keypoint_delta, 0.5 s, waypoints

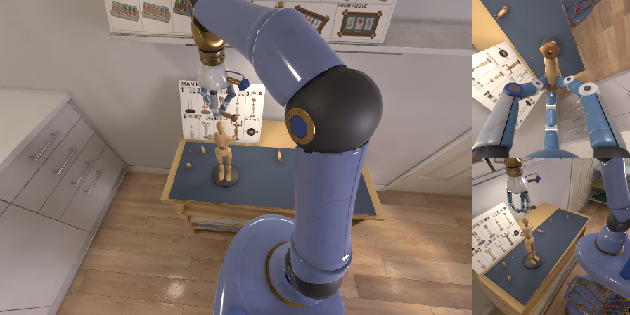R -55 379 442, 0 100 0, -90 0 -44, 14, tips 0 -14 146, 14 8 147, -14 7 146. Base. Camera 790, 0 82 57, 100 0 0

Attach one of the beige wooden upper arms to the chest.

R415482482479499502517499500t500513494i484491490m517491490
